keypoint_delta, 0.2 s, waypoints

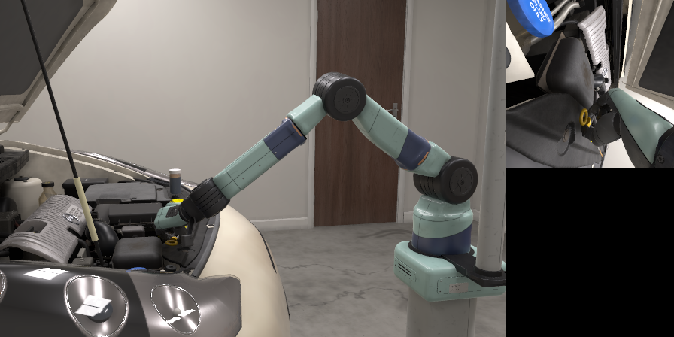R -215 397 1230, 0 74 67, -98 -14 16, 6, tips 15 32 124, 16 61 125, 6 44 70, -10 40 62, -21 39 56. Camera 1211, 0 17 99, 100 0 0

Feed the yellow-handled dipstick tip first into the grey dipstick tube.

R500500500494499501506501499t502516495i502485495m500500496r500501496l500501497
